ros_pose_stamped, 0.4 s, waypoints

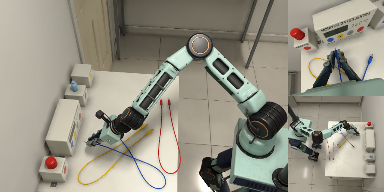R 680 135 79, 64 5 -76, 9 -100 1, 10. Base. Camera 295 728 1184, 17 -62 -77, -96 -27 1
pose: {position: {x: 0.6799, y: 0.1350, z: 0.0790}, orientation: {x: -0.938, y: -0.044, z: -0.343, w: 0.012}}
gripper: {position: 0.0104}
base: {forward: 0.0000, left: 0.0000, turn_left: 0.000}

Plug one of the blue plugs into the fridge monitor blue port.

pose: {position: {x: 0.7093, y: 0.1481, z: 0.0679}, orientation: {x: -0.935, y: -0.082, z: -0.343, w: 0.028}}
gripper: {position: 0.0000}
base: {forward: -0.0002, left: -0.0001, turn_left: 0.000}
